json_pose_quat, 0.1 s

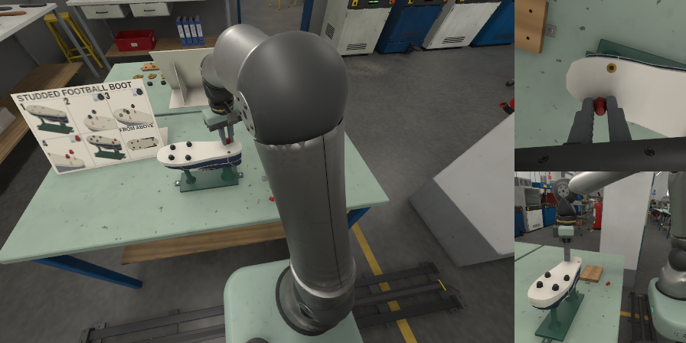R 496 159 180, 0 0 -100, -36 93 0, 15. Camera 6 138 631, 60 -10 -79, -16 -99 0
{"arm": {"position": [0.496, 0.159, 0.180], "rotation": [0.001, 0.185, -0.983, -0.001], "gripper": 0.015}}

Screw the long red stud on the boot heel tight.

{"arm": {"position": [0.496, 0.159, 0.179], "rotation": [0.001, 0.175, -0.985, -0.002], "gripper": 0.000}}
